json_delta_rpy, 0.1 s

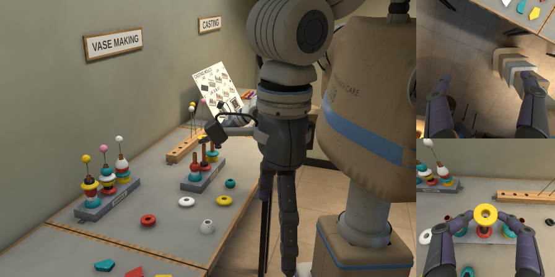R 393 -450 157, 75 -34 -57, -41 -91 0, 40, tips 0 -29 146, 0 28 147. L 323 368 371, 0 0 -100, 0 -100 0, 126, tips 0 75 146, 0 -74 147. Base. Camera 418 744 640, -3 -93 -38, -100 3 -1

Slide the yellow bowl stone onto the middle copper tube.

{"right": {"position": {"x": -0.2, "y": -0.2, "z": -3.5}, "rotation": {"roll": -0.2, "pitch": -0.2, "yaw": 0.0}, "grip": 0.20}}
